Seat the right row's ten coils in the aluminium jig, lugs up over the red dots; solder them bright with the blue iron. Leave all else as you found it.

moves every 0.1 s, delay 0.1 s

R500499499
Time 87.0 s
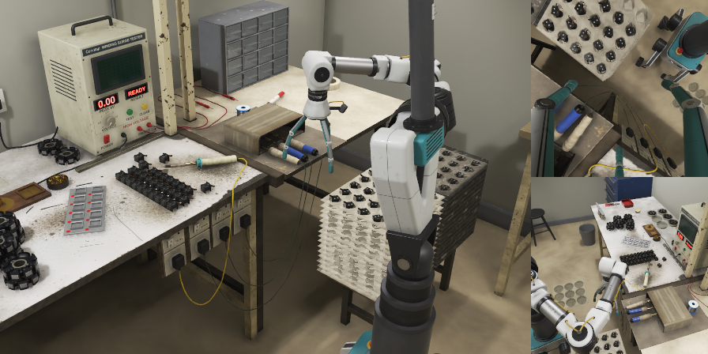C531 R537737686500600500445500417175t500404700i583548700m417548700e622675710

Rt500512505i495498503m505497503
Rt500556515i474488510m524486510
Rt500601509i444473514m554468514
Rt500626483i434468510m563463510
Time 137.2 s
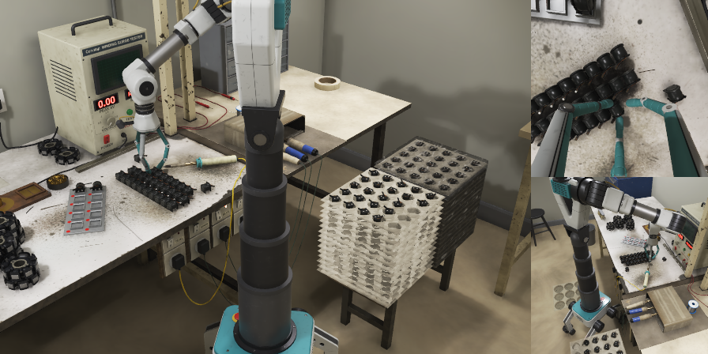C531 R404750692500600500523500597028t500480700i518510699m482511699e463628737

R501500500i496498501
hold
Ri496497500
Ri495497500
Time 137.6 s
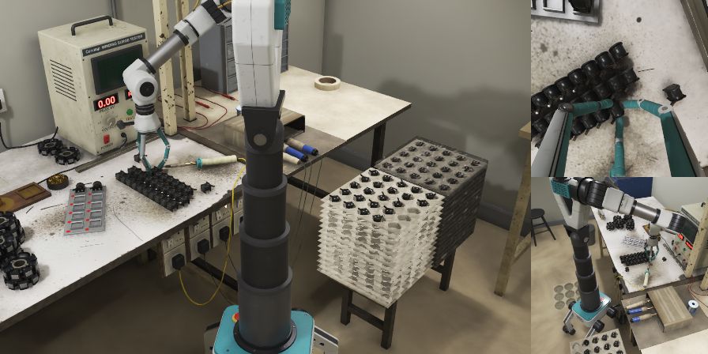C531 R404751693500600500523500597026t500479700i513508700m481511700e463628737

Ri495497500
Ri495497500
Ri495497500
Rt500501500i498499499m501499500
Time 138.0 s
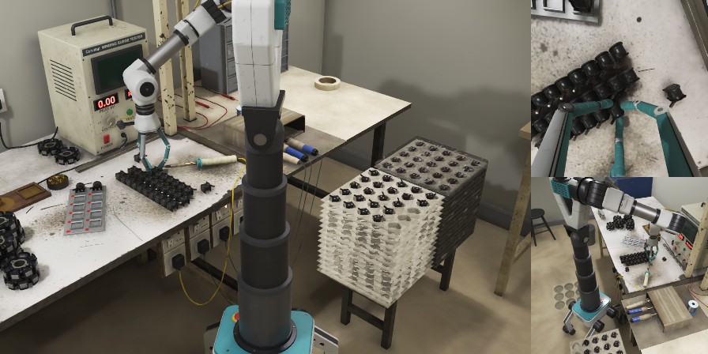C531 R404751693500600500523500597021t500479700i507504700m481511700e463628737

Rt500506498i494497497m507496498
Rt500507498i493496496m508495497
Rt500505499i495497498m507496498
Rt500505499i494496498m507495498
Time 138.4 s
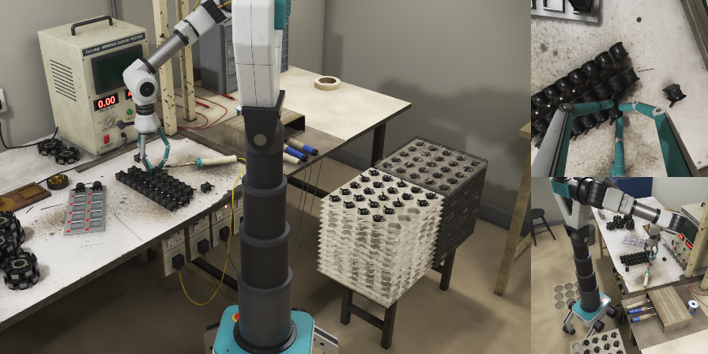C531 R404751693500600500523500597016t500481699i504502699m482511699e463628737

Rt500507498i493496497m508494497
Ri492496496m509494497
R501497499
R501488499t500507498
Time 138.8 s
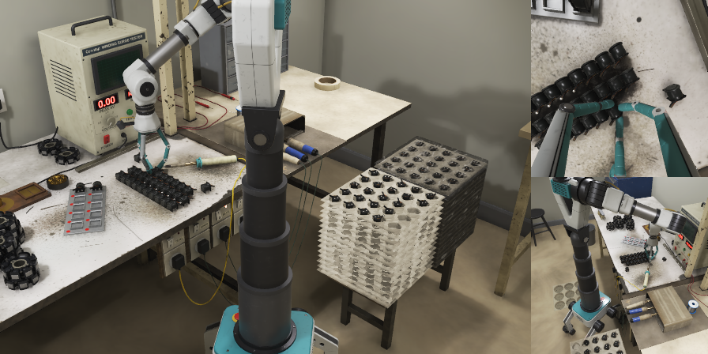C531 R404751693500600500523500597015t500482699i503502698m483510699e463628737

R500476498500501500500m510493497
R494466493501508500500i492495497
R489464487501517501500t500508498e495488502
R480474479502529501500m510493496e483496494
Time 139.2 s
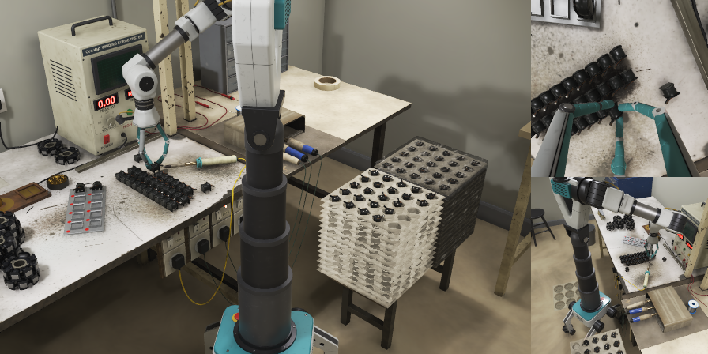C531 R404745692500600500525500597015t500482699i503502698m483510699e464626738

R475486474503537502500i491495496
R471495470504542502500m511492496
R469498470504543502500t500509497
R469499470504544502500i490494495m512492496
